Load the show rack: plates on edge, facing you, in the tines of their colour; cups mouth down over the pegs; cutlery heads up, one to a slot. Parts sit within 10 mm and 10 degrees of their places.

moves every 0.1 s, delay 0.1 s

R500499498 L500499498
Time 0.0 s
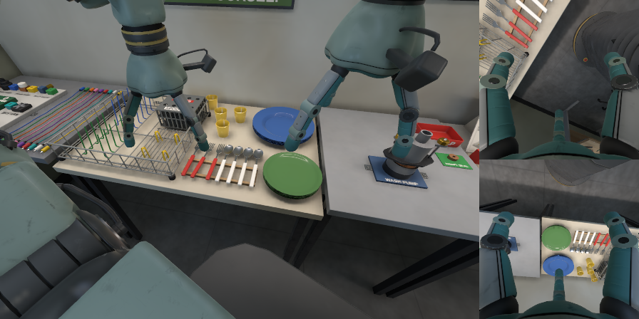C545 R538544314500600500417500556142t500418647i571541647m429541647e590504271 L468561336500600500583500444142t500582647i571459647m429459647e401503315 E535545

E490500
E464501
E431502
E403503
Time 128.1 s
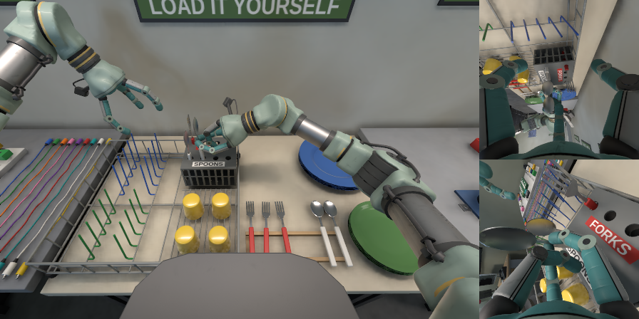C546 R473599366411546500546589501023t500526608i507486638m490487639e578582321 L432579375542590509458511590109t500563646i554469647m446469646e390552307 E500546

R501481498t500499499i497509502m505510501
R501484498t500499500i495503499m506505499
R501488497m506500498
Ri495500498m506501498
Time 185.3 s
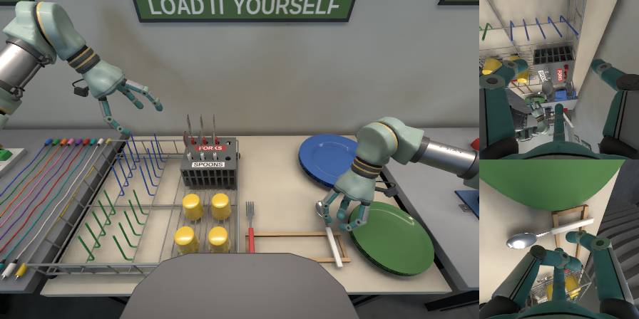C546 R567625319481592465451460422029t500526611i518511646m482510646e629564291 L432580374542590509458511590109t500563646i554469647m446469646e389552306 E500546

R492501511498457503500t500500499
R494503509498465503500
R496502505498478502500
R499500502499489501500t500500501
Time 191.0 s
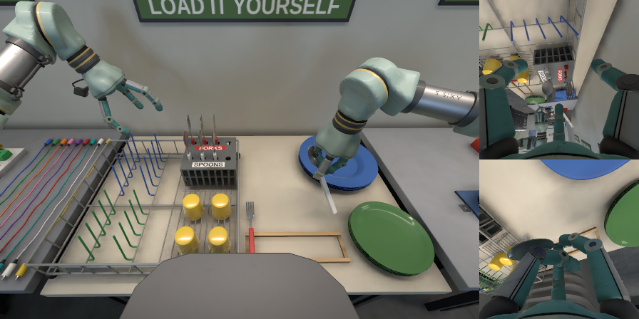C546 R552599341489599504554509416013t500524608i509503644m491503644e619545303 L432580374542590509458511590109t500563646i554469647m446469646e389552305 E500546

R450464533519469519500
R447469533516470523500
R444474533513471527500
R441479533511472531500
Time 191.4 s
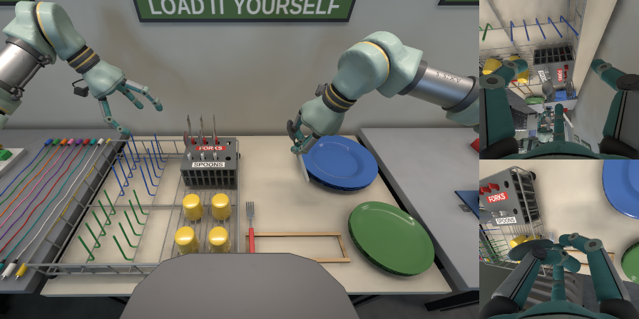C546 R538588351469594517573535441013t500524608i509503644m491503644e615546306 L432580374542590509458511590109t500563646i554469647m446469646e389552305 E500546

R439483532510474533500
R437488531511476533500
R436492530511477532500
R440498526512480529500
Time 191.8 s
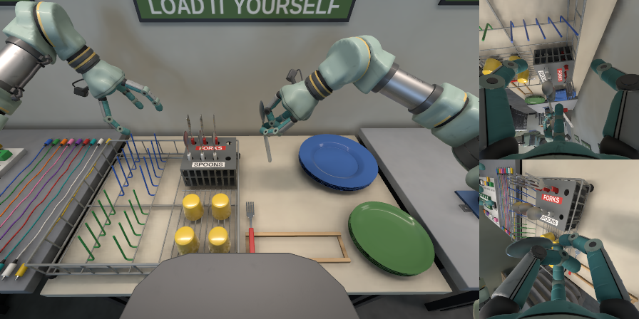C546 R515581363432573511568568473013t500524608i509503644m491504644e607557313 L432580374542590509458511590109t500563646i554469647m446469646e389552305 E500546

R446502522512483525500
R459504515510488518500
R472504509507492512500
R486502504504495507500
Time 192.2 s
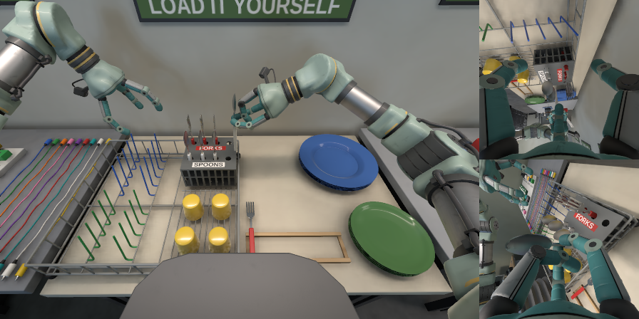C546 R496580371413549502549587495013t500524608i509503644m491504644e593569318 L432580374542590509458511590109t500563646i554469647m446469646e389552305 E500546

R494500501
hold
R500499498501500500500
hold
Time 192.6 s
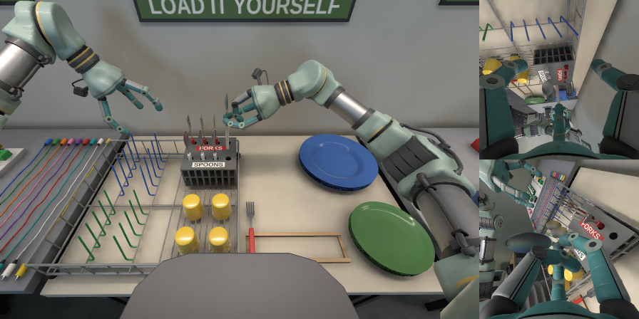C546 R492581372410544500544590500013t500524608i509503644m491504644e589572319 L432580374542590509458511590109t500563646i554469647m446469646e389552305 E500546

hold
hold
hold
hold
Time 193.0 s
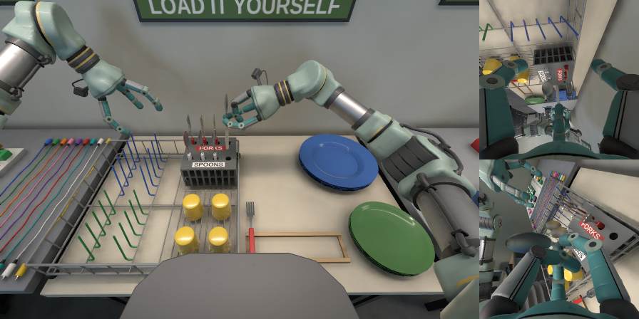C546 R492581372410544500544590500013t500524608i509503644m491504644e589572319 L432580374542590509458511590109t500563646i554469647m446469646e389552305 E500546

R502498499
hold
hold
hold
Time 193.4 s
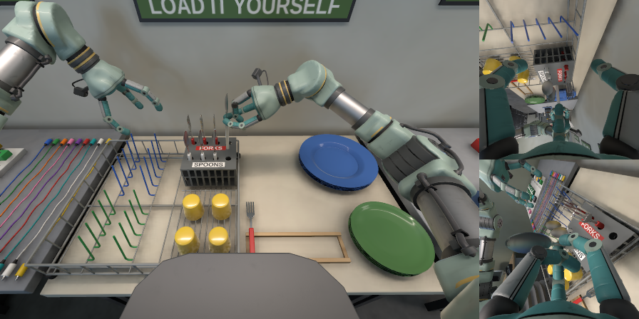C546 R492581372410544500544590500013t500524608i509503644m491504644e589572319 L432580374542590509458511590109t500563646i554469647m446469646e389552305 E500546

R501499495
R502500491
R502502484
R503503480
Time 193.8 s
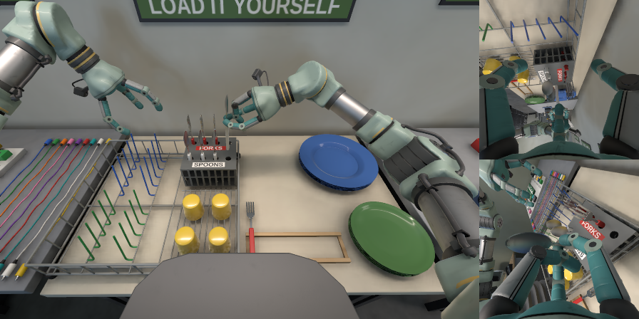C546 R493581371410544500544590500013t500524608i509503644m491504644e590573319 L432580374542590509458511590109t500563646i554469647m446469646e389552305 E500546

R503504480
R502504483
R502505489
R501505494
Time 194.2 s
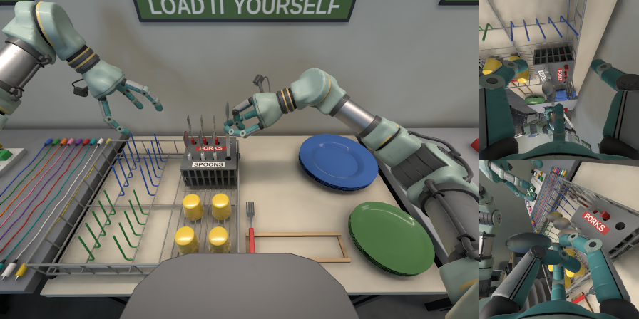C546 R493583365410544500544590500013t500524608i509504644m491504644e594575317 L432580374542590509458511590109t500563646i554469647m446469646e389552305 E500546

R501505497
R501504499
R501504499
R500504499
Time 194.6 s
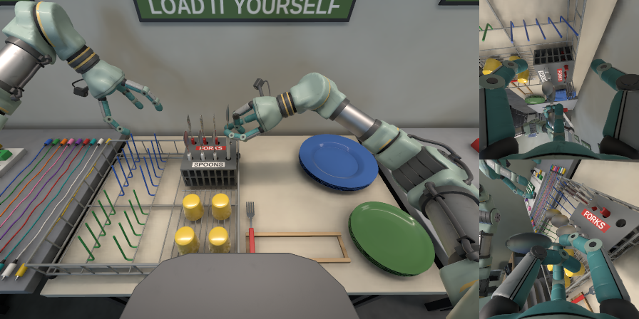C546 R493585364410544500544590500013t500524608i509504644m491504644e595576316 L432580374542590509458511590109t500563646i554469647m446469647e389552305 E500546

R500503498
hold
hold
hold
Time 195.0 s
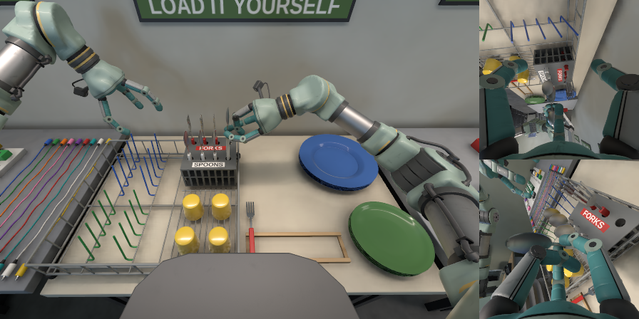C546 R493586364410544500544590500013t500524608i509504644m491504644e595577316 L432580374542590509458511590109t500563646i554469647m446469646e389552305 E500546

R499512500499500499500
R498523501498500498500
R498526501
R499519500499500498500
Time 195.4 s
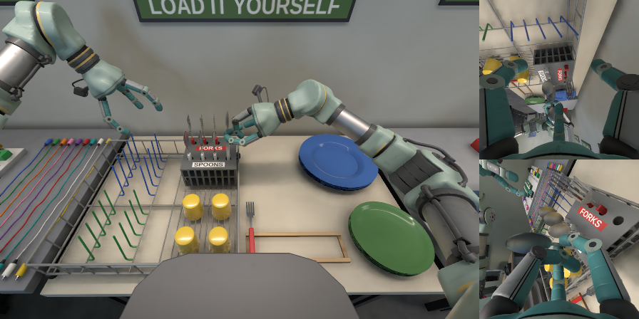C546 R493591365411545500545589499013t500524608i509504644m491504644e594578316 L432580374542590509458511590109t500563646i554469647m446469646e389552305 E500546

R500512499
R500508498
R501505498
hold
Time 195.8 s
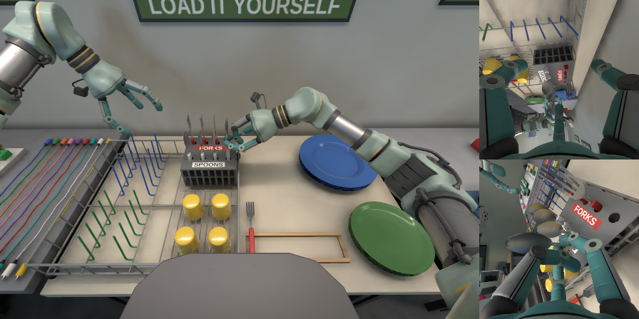C546 R492596365412547499547588498013t500524608i509504644m491504644e593580315 L432580374542590509458511590109t500563646i554469647m446469646e389552305 E500546

hold
hold
hold
R500511499
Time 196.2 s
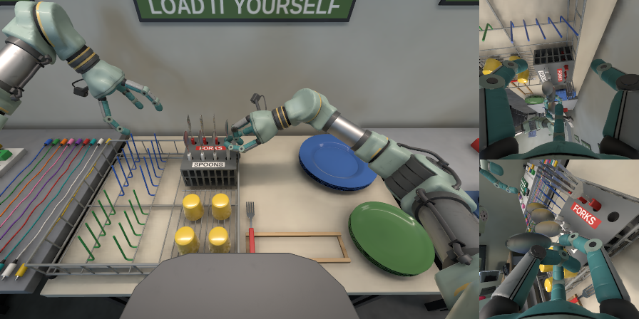C546 R493596365412547499547588498013t500524608i509504644m491504644e593581315 L432580374542590509458511590109t500563646i554469647m446469647e389552305 E500546

R500523500
R500527499
R501522499
R501512499
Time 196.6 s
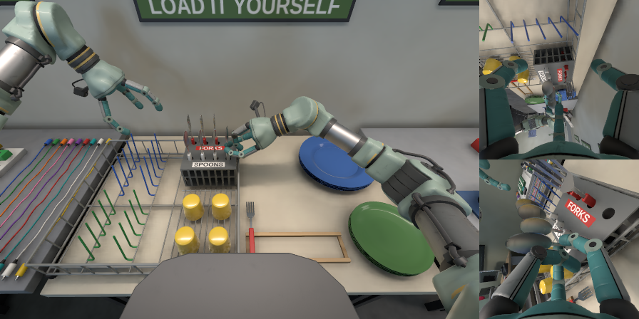C546 R492603365412547499547588498013t500524608i509504644m491504644e592584314 L432580374542590509458511590109t500563646i554469647m446469646e389552305 E500546

hold
hold
hold
hold
